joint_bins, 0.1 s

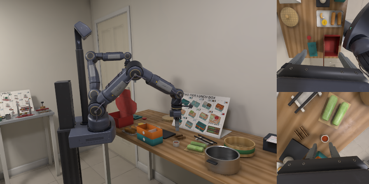R joints 14 42 6 79 -28 59 25, 547 -313 120, -1 0 -100, -34 -94 0, 41. L joints -19 -2 -6 97 -20 89 -55, 355 242 380, 0 0 -100, -94 -35 0, 110. Torso joints 590. Base. Camera 51 -1419 559, 22 96 -16, 97 -23 -5

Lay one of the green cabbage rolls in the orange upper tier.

128 137 125 112 131 133 135 94 128 128 128 128 128 128 128 255 128 128 128 128
